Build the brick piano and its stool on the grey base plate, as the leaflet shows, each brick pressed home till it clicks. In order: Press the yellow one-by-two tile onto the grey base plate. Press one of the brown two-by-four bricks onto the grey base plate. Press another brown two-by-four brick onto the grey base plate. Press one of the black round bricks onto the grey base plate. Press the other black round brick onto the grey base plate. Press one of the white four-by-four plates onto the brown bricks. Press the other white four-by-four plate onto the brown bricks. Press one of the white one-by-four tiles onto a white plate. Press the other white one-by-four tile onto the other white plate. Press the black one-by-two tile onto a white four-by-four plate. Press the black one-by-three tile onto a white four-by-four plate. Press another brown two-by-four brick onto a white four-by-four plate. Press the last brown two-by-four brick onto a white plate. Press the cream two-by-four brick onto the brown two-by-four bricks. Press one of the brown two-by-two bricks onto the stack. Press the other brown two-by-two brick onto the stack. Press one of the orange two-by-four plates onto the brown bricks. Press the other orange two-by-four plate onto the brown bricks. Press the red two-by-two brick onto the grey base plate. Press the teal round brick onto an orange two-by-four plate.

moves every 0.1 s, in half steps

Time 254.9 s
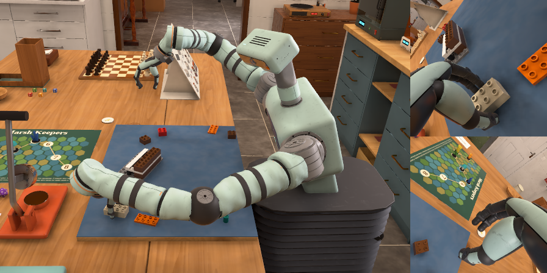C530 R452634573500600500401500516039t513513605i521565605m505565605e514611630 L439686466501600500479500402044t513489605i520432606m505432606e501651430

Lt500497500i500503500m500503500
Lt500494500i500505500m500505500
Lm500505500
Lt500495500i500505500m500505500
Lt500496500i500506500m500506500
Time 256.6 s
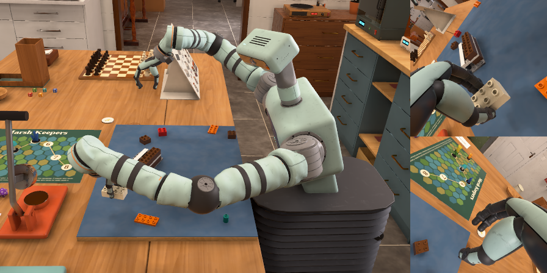C530 R452634573500600500401500516039t513513605i521565605m505565605e514611630 L439668468500600499483500401025t512480604i519443605m506442605e501642429

L517466544501468501500
L517478547501466501500
L516486549500464500500
L517488550500464500500
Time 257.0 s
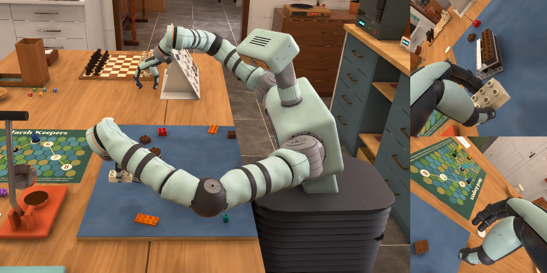C530 R452634573500600500401500516039t513513605i521565605m505565605e514611630 L442663479500600499509499400025t512480604i519442605m506442605e504640424

L518490549501466501500
L518494549503466500500
L516494549503466500500
L516494549501464501500t505468487
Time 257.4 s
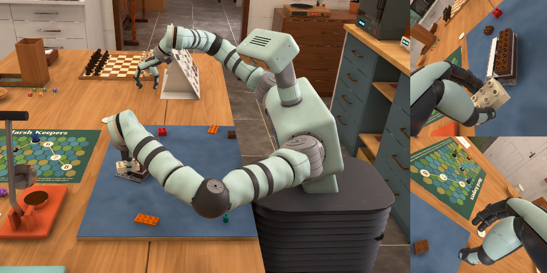C530 R452634573500600500401500516039t513513605i521565605m505565605e514611630 L445662488501600499532499405025t512480604i519442605m506442605e505639422

L517496550500464500500
L518498549500466500500
L517498547501466501500
L517498547501466501500
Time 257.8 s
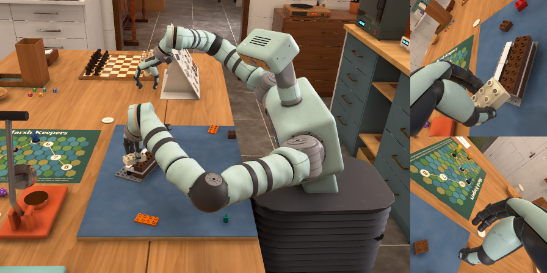C530 R452634573500600500401500516039t513513605i521565605m505565605e514611630 L449662500500600499560499420025t514480604i519442605m506442605e504635424

L517502550500466500500
L517504550500466500500
L517506547500464500500
L518508549500464500500
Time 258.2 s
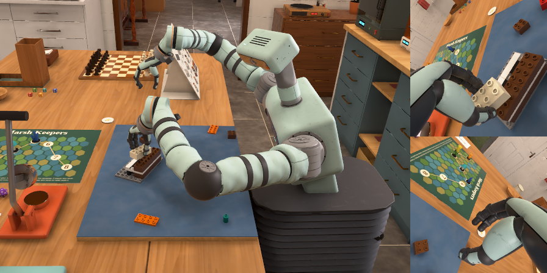C530 R452634573500600500401500516039t513513605i521565605m505565605e514611630 L452664511501600499579499439025t514480604i519442605m506442605e501631431

L518512549501466501500
L515518546501468501500
L512522532501476501500
L508524518500486500500
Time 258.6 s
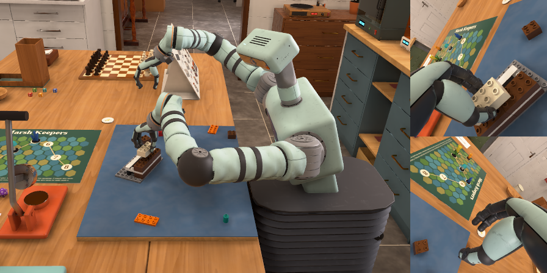C530 R452634573500600500401500516039t513513605i521565605m505565605e514611630 L455668521500600500591500459025t514480604i519442605m506442605e497629439

L505514507500494500500
L503502500
hold
hold
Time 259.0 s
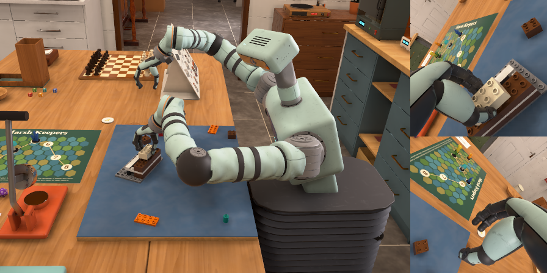C530 R452634573500600500401500516039t513513605i521565605m505565605e514611630 L455670522500600500592500461025t514480604i519442605m506442605e496630440

hold
hold
hold
L501496496
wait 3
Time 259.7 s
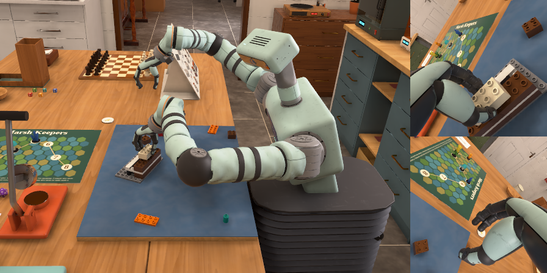C530 R452634573500600500401500516039t513513605i521565605m505565605e514611630 L455670522500600500592500461025t514480604i519442605m506442605e496630440

L503500500503504500500
L504504498504506498500t502468487i499516495m498515494
L503504497
hold
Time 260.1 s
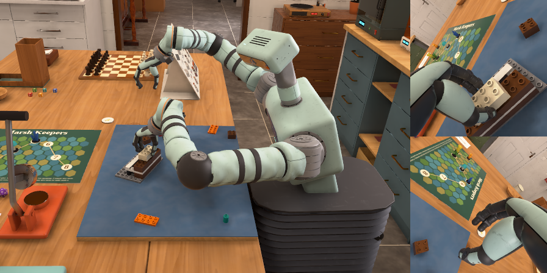C530 R452634573500600500401500516039t513513605i521565605m505565605e514611630 L455672521501600501591500458025t513480604i520442605m505442605e497632439

L503500500
hold
L503500500
hold
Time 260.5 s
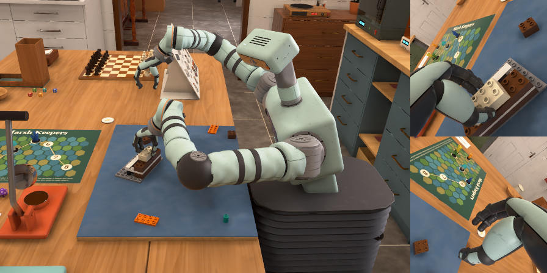C530 R452634573500600500401500516039t513513605i521565605m505565605e514611630 L455672522501600502591500459025t513480604i520442605m505442605e497632439

L501500499
L501502499
L501506499
L501508499
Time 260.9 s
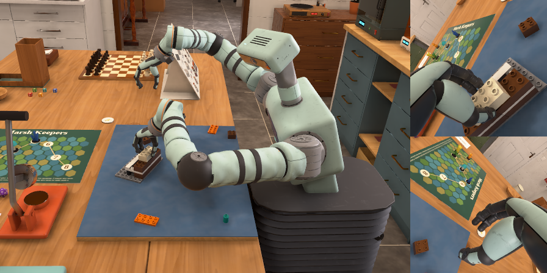C530 R452634573500600500401500516039t513513605i521565605m505565605e514611630 L455672522501600502591500459025t513480604i520442605m505442605e497632439

L503510500
L503514500
L501516499
L501520499
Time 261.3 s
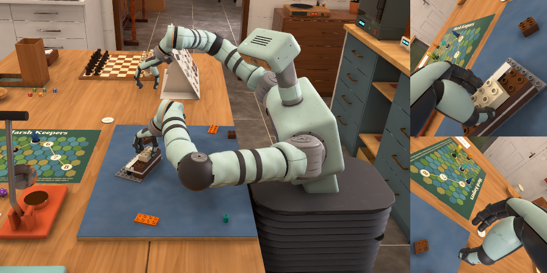C530 R452634573500600500401500516039t513513605i521565605m505565605e514611630 L456673522501600502591500459025t513480604i520442605m505442605e497633439

L501522499
L501522499
L503520500
L503518500
L501514499
L501508499
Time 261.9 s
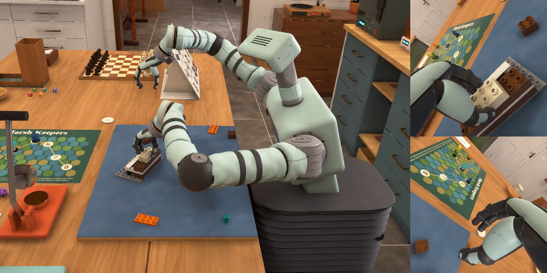C530 R452634573500600500401500516039t513513605i521565605m505565605e514611630 L455674522501600502591500459025t513480604i520442605m505443605e497633439

L503504500
L503502500
hold
L503502500
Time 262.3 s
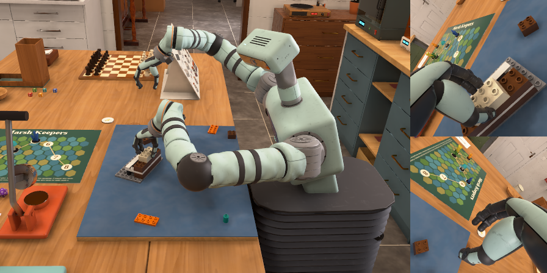C530 R452634573500600500401500516039t513513605i521565605m505565605e514611630 L455673522501600502591500459025t513480604i520442605m505443605e497633439

hold
hold
R502486510 L501500499t501483496i499508498m500508498
R501474523 Lt500499500i500501500m500501500
R502462537 L503498500t500501500i500499500m500499500
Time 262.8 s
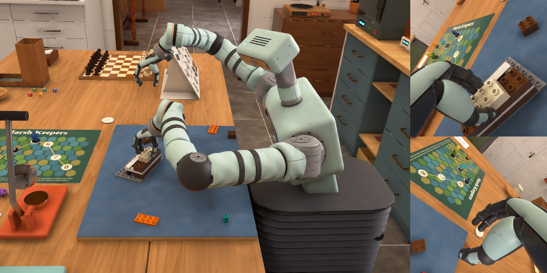C530 R452632576500600500401500516039t513513605i521565605m505565605e515610631 L455673522501600502591500459027t513482605i520442605m505442605e497633439

R503452545 Lt500501500i500498500m500498500
R503448548 L503496500t500501500i500498500m500498500
R503448548 L501492499t500502500i500497500m500497500
R502456540 L501478499t500508499i500492500m500492500
